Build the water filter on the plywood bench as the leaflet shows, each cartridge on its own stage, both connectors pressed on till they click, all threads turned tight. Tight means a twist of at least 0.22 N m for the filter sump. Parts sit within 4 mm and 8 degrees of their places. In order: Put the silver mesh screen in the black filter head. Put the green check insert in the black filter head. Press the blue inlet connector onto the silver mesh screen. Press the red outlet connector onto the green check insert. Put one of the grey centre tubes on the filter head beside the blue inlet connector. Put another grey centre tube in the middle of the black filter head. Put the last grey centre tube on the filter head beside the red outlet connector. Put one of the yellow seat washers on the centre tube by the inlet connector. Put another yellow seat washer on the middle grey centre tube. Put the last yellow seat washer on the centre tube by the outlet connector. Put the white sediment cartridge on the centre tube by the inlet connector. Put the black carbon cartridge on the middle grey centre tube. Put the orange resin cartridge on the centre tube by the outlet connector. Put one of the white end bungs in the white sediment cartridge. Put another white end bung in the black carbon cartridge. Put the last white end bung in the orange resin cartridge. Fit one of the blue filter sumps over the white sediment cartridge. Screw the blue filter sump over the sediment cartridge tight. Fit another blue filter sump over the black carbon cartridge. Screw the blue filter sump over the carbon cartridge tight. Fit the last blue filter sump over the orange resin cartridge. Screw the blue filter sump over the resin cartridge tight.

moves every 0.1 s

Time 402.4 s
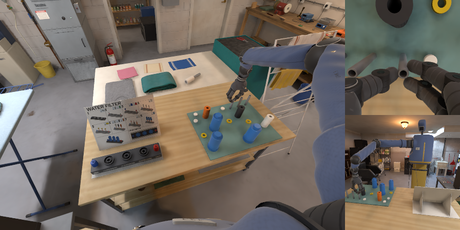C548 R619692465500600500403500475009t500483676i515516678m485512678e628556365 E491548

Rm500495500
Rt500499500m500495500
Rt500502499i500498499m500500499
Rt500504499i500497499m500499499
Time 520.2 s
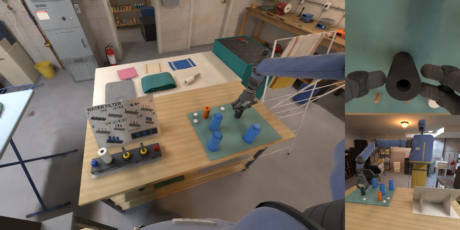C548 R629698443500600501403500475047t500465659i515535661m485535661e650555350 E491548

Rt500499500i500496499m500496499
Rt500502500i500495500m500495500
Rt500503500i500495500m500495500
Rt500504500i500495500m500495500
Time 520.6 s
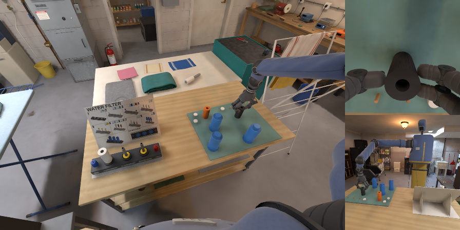C548 R629698443500600501403500475041t500466658i515529660m485529660e650555350 E491548

Rt500500501i500498500m500498500
Rt500502499i500497499m500497499
Rt500504498i500496498m500496498
Rt500506498i500495498m500495498
hold
R499494499i500495499m500494499
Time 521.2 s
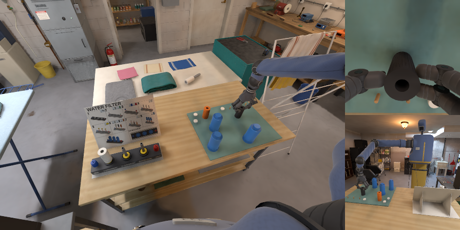C548 R629698443500600500403500475039t500467658i515527660m485528660e650555350 E491548

R499486498e501502500
R498476498e504500497
R497467497
R491459495
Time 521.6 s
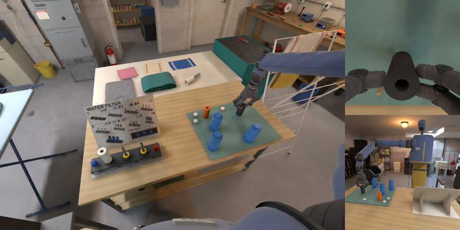C548 R629688442500600501403500475039t500466658i515527660m485527661e654552346 E491548

R484454492
R476453489
R468457487
R463463485e495479503
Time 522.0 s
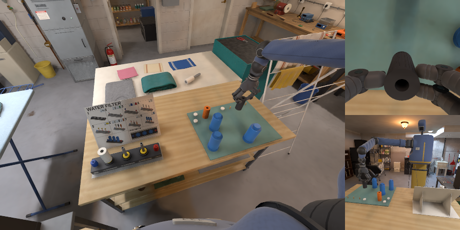C548 R619669439500600502403500475039t500466659i515527660m485527661e657544343 E491548

R458468483e493479505
R455473480e493488506
R452478479e492493507
R452483479e490495509
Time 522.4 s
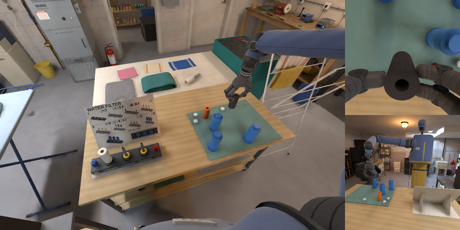C548 R600658431500600501403500475039t500466659i515527660m485527661e656536343 E491548

R451486479e488496511
R449488479e487496512
R449491478e484497514
R448492478
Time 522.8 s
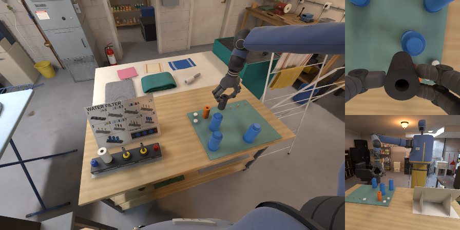C548 R579653421500600501403500475039t500466659i515527660m485527661e651533348 E491548

R450494479
R450495479
R449496478e476492518
R449495478e472487519
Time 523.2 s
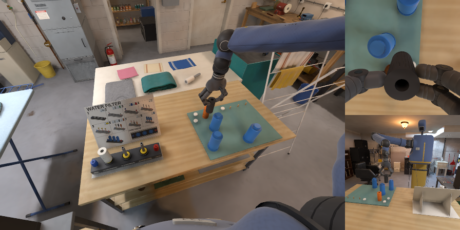C548 R560651413500600501403500475039t500466659i515527660m485527661e642531355 E491548

R448494478e472493519
R449495478e474499518
R450496478e473502518
R450496478e467490518
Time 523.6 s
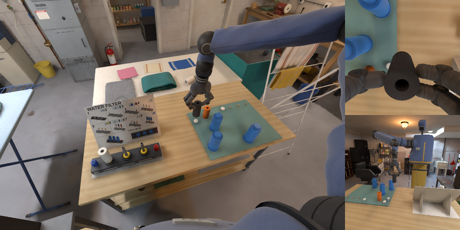C548 R535650403500600501403500475039t500466659i515527660m485527661e629528364 E491548

R450495478e460482518
R448494478e462487517
R450495478e464497516
R450495478e462501516
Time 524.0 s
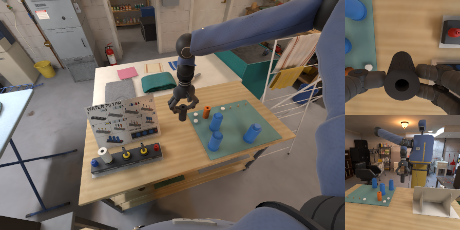C548 R513649393500600501403500475039t500466659i515527660m485527661e611522372 E491548

R451495479e461502515
R450495479e459502514
R450495478e458501512
R449496478e457501511
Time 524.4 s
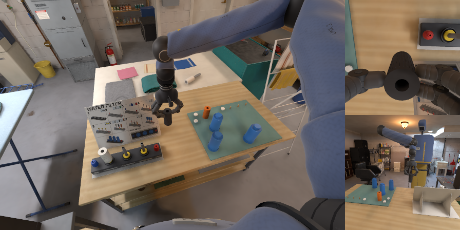C548 R492647384500600500403500475039t500466659i515527660m485527661e591522378 E491548

R449496478e456503510
R450495478e456502508
R450495477e455501506
R450495478e451490502
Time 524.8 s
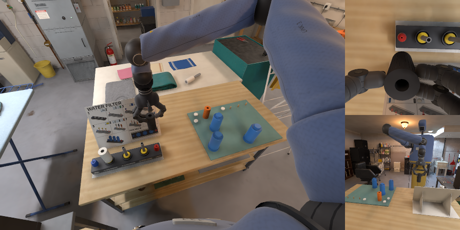C548 R470646375500600500403500475039t500466659i515527660m485527661e570521381 E491548

R450495478e448482498
R449496478e448488497
R450497478e453500498
R452501479e456508498
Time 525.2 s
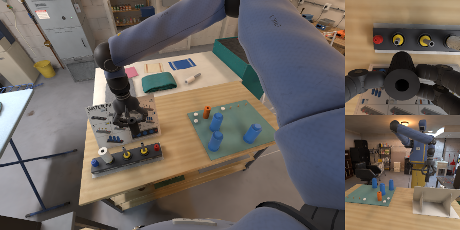C548 R448645366500600500403501475039t500466659i515527660m485527661e546516380 E491548

R456509480e458513498
R465516484e465516498
R476521489500500501500e476519500
R488520494e487518501
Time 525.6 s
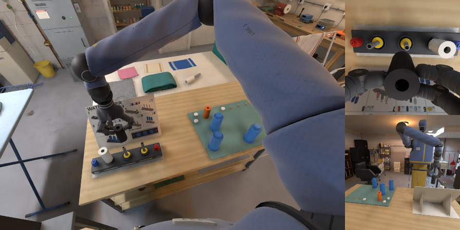C548 R434650360501600500403501475039t500466659i515527660m485527661e530522379 E491548

R496513498
R499507498
hold
hold
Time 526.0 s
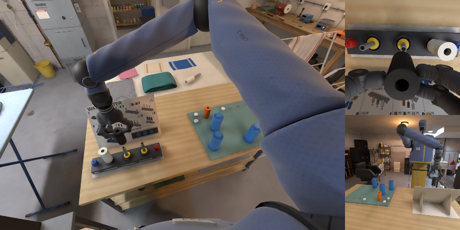C548 R432656359500600500403500475039t500466659i515527660m485527661e528525379 E491548

hold
R500503494
R501507489
R501508486501500501500
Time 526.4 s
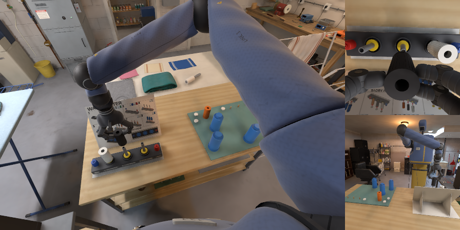C548 R432657357500600500403500475039t500466659i515527660m485527661e528527379 E491548

R501508485
R501508490
R500508495
R499507498
